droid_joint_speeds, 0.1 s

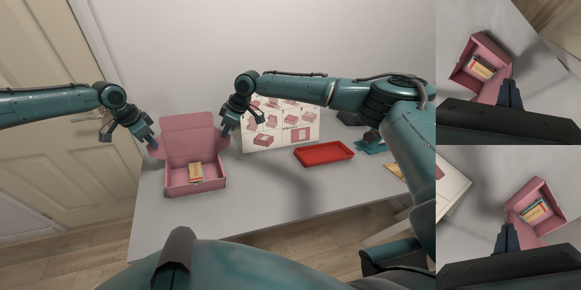R joints 93 36 -98 83 98 -67 -14, 561 -132 178, 15 27 -95, -87 50 1, 2. L joints 100 32 -110 83 105 -61 -14, 561 125 176, 14 -25 -96, 87 50 0, 2. Torso joints 472. Base. Head -11 43. Camera 110 -16 555, 72 -14 -68, -20 -98 0

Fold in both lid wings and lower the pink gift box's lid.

[0.17, 0.04, -0.23, 0.55, -0.60, 0.17, 1.99, 1.00, 0.30, -0.06, -0.35, 0.50, -0.51, 0.27, 1.96, 1.00, -0.007, 0.000, 0.000, 0.00, 0.00, 0.00]
